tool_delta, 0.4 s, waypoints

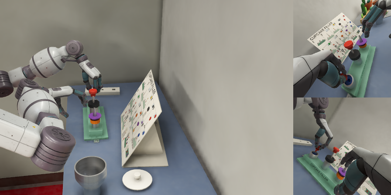R -325 759 1358, 40 89 21, 79 -45 42, 79, tips 21 8 153, 33 108 155, 9 108 155. L -274 778 1589, 1 100 0, -89 1 46, 1, tips 21 -48 153, 34 -71 155, 9 -67 154. Base. Camera 914, 1 45 89, 100 -3 0

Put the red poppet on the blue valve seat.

R500500500500500500501t500500500i500500500m500500500 L498502523507505500499t501494498i499503499m500502499 B500500500
